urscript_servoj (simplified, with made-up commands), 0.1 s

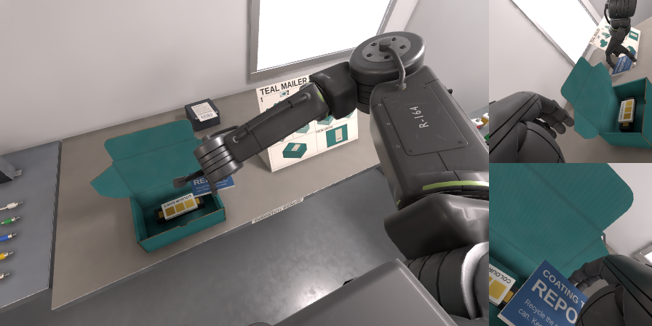R joints 100 34 -118 122 46 -73 106, 481 -96 189, 0 0 -100, 99 -10 0, 70, tips 13 -2 105, 20 81 106, 5 82 105, -9 36 47, -18 35 43. L joints 85 107 -78 135 115 -45 -23, 371 294 343, 18 -19 -97, -69 68 -26, 62, tips 13 -2 105, 18 -76 105, 3 -77 105, -11 -77 102, -23 -78 91. Torso joints 840. Base. Camera 124 -31 657, 60 -27 -75, -41 -91 0
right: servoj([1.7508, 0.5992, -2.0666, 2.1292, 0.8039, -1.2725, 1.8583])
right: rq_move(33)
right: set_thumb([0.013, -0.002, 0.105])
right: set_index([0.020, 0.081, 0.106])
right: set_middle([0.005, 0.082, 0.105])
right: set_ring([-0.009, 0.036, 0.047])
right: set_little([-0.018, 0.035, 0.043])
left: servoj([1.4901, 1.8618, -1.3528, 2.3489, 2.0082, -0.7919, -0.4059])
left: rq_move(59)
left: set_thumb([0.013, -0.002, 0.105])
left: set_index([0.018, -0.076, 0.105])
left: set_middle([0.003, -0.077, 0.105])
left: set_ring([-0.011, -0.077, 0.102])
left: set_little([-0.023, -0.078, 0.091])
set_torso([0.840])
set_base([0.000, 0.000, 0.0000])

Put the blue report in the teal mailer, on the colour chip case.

right: servoj([1.6500, 0.4425, -2.0492, 1.9569, 0.7640, -1.2225, 1.8511])
right: rq_move(79)
right: set_thumb([0.014, 0.007, 0.106])
right: set_index([0.019, 0.074, 0.107])
right: set_middle([0.005, 0.080, 0.105])
right: set_ring([-0.009, 0.035, 0.047])
left: servoj([1.4914, 1.8626, -1.3519, 2.3492, 2.0108, -0.7930, -0.4066])
left: set_ring([-0.011, -0.076, 0.102])
set_base([0.000, 0.000, -0.0001])
